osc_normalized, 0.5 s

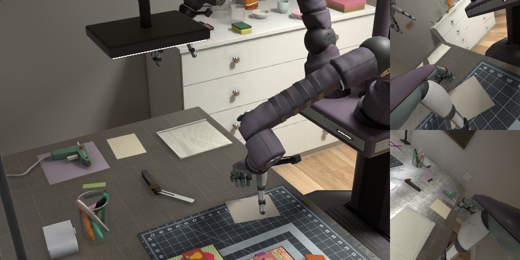R 582 -319 277, 0 0 -100, 100 0 0, 114, tips 15 -24 137, 21 109 141, 4 109 141, -13 110 136, -28 111 118. L 614 236 56, 0 -1 -100, 23 97 -1, 114, tips 15 24 137, 21 -109 140, 4 -110 140, -13 -110 136, -28 -111 118. Camera 1260 1219 923, -38 -79 -49, -89 45 -4

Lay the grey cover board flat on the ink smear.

[0.000, -0.001, 0.000, 0.000, 0.000, 0.000, -1.00, 0.000, 0.000, 0.000, 0.000, 0.000, 0.000, 0.000, 0.000, 0.000, 0.000, 0.000, 0.000, 0.000, 0.000, 0.000, 0.001, 0.006, -0.198, 0.000, 0.001, -0.014, -1.00, 0.000, 0.000, 0.000, 0.000, 0.000, 0.000, 0.000, 0.000, 0.000, 0.000, 0.000, 0.000, 0.000, 0.000, 0.000]
